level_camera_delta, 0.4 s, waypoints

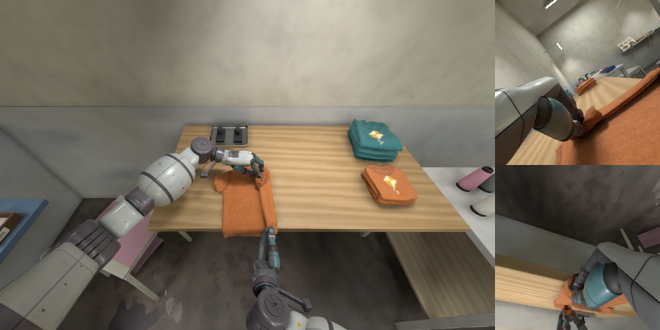R 80 655 270, 18 -13 98, -22 96 17, 0, tips 18 46 154, 29 62 155, 7 61 155. L 41 633 517, 58 82 0, -82 58 4, 0, tips 21 -50 154, 33 -66 156, 5 -64 155. Base. Head 0 48. Camera 673, 0 74 67, 100 0 0

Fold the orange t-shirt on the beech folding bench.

R491500500500500500500t507532487i499479491m500489494 L488503499500500500500t504468486i495522490m501510495 B500500500
